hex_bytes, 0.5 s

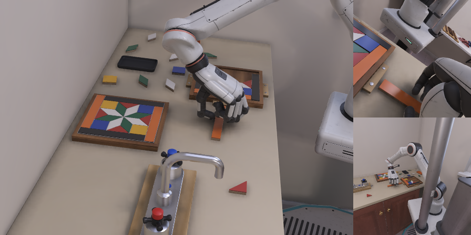R 180 764 1188, 0 100 0, 98 0 -17, 16, tips 24 41 155, 24 93 157, 9 62 105, -14 57 94, -30 55 85. Base. Camera 768, 4 54 84, 100 -7 0

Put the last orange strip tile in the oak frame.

800800800800800800F6380183E80081A776802800800800800800800800800800800800800
